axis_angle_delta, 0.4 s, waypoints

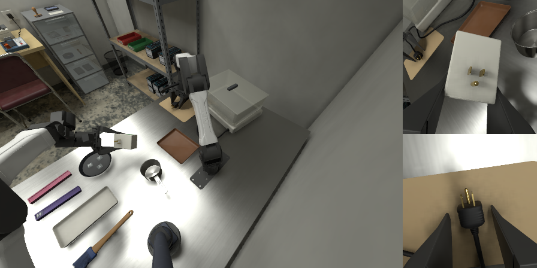R 457 -457 17, 3 21 -98, 100 7 5, 56. L 362 -102 123, -32 -79 -53, -47 62 -63, 55. Camera -110 -55 637, 41 -44 -80, -74 -68 0

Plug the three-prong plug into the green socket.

right gripper: 3.3
left position: 0.0 0.0 0.0; rotation: 0.97 0.23 0.04 0.3; gripper: 4.5
